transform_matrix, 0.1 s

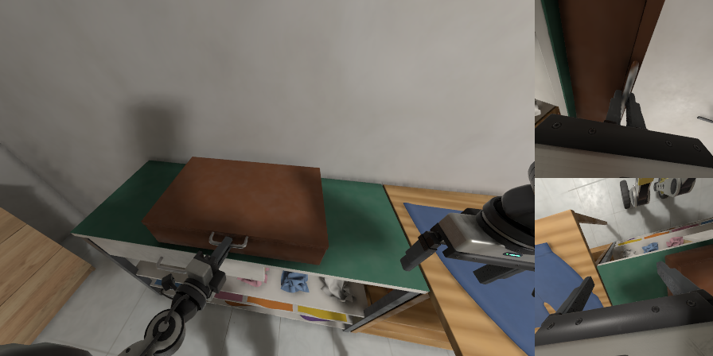R 300 -270 252, 0 0 -100, 0 100 0, 110. L 343 165 115, 97 -20 -16, 16 1 99, 10. Base. Head 10 42. Camera 122 14 579, 73 13 -67, 17 -98 0
right matrix: -1.000 0.000 0.000 0.300 0.000 1.000 0.001 -0.270 0.000 0.001 -1.000 0.252; gripper: 0.110
left matrix: 0.193 0.162 0.968 0.343 0.981 0.005 -0.196 0.165 -0.037 0.987 -0.158 0.115; gripper: 0.010
base: 0.000 0.000 0.000
head: 0.174 0.734

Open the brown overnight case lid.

right matrix: -1.000 0.000 -0.001 0.300 0.000 1.000 0.001 -0.270 0.001 0.001 -1.000 0.252
left matrix: 0.193 0.143 0.971 0.343 0.980 0.011 -0.197 0.165 -0.039 0.990 -0.138 0.122; gripper: 0.007
